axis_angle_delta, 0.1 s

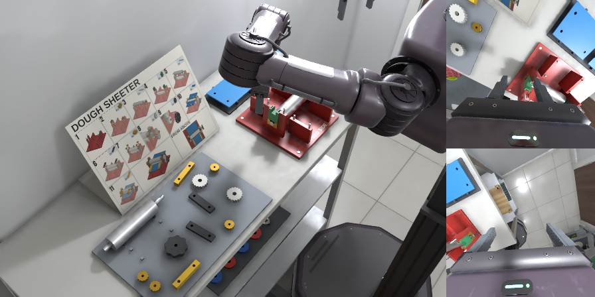R 446 -376 217, 0 0 -100, -33 -94 0, 110. L 456 116 168, 0 -1 -100, 48 -88 0, 56. Base. Camera -117 969 1206, 41 -48 -77, -77 -64 0

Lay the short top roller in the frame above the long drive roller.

right position: 0.0 0.0 0.0; rotation: -0.97 0.24 -0.03 0.1
left position: 0.7 5.1 -0.3; rotation: 0.06 -0.05 1.00 6.5
base: 0.0 0.0 0.0
